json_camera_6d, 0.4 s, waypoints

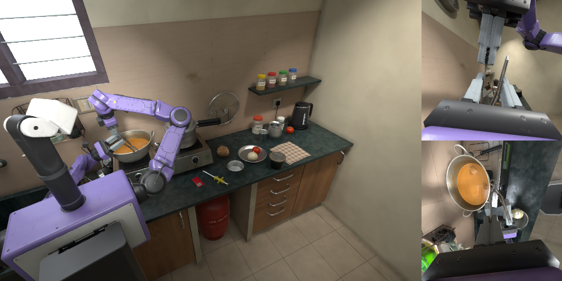R -484 -44 1009, -12 59 79, 59 69 -42, 5. L -467 -10 1045, 79 -59 15, 59 69 -42, 39. Base. Camera 974, -5 -83 -55
{"right": {"position": [-0.484, -0.044, 1.009], "rotation": [0.795, -0.419, 0.438, 0.593, 0.687, -0.420], "gripper": 0.005}, "left": {"position": [-0.467, -0.010, 1.045], "rotation": [-0.147, -0.423, -0.894, 0.592, 0.687, -0.422], "gripper": 0.039}, "base": [0.000, 0.000, 0.000]}

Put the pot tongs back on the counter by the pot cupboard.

{"right": {"position": [-0.483, -0.046, 1.011], "rotation": [0.799, -0.427, 0.424, 0.590, 0.692, -0.416], "gripper": 0.000}, "left": {"position": [-0.498, 0.046, 0.977], "rotation": [0.050, -0.512, -0.858, 0.623, 0.687, -0.374], "gripper": 0.029}, "base": [0.000, 0.000, 0.000]}
